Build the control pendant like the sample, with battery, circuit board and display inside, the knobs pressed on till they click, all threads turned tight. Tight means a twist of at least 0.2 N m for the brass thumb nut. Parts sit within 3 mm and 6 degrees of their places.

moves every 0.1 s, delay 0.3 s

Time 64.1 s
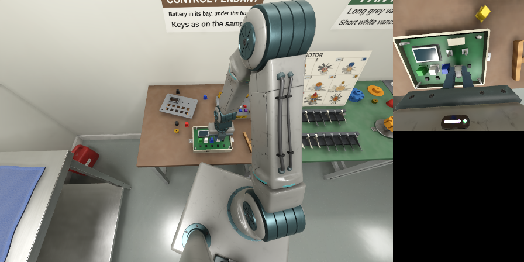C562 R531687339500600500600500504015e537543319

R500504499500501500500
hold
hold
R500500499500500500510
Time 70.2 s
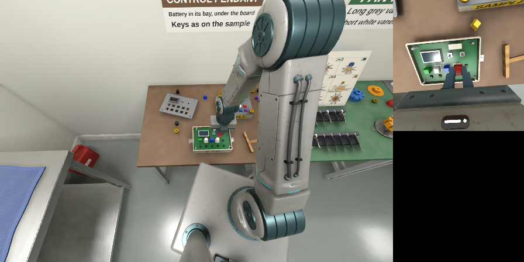C562 R535679341500600501600500503015e542538313

R501511500
hold
R500502499
hold
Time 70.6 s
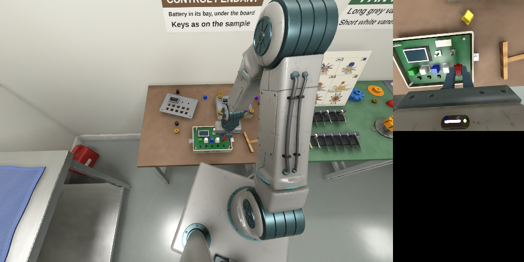C562 R539685340500600501600500503015e542542318

R500500500
hold
R500501499
R499503499
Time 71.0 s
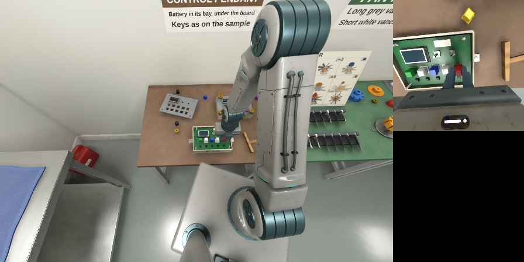C562 R539686340500600501600500503015e542542319

R499505499
R500506500
R500506500
R500506499
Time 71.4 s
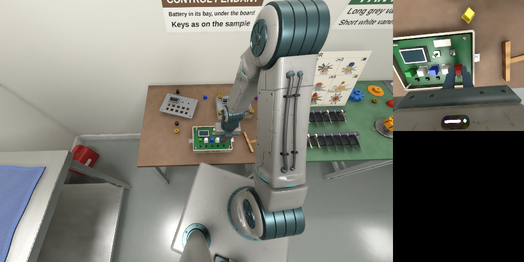C562 R538687339500600501600500503015e542543320

hold
R500500500
hold
hold
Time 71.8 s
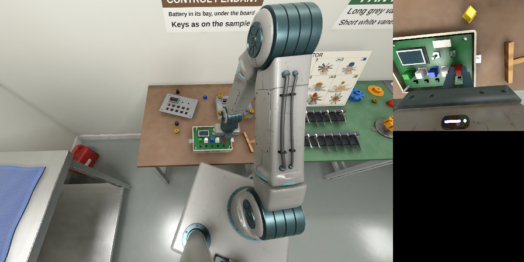C562 R538689340500600501600500503015e541545321

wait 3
R500500499500500500510
R500500499499500501505
hold
R500500500
hold
hold
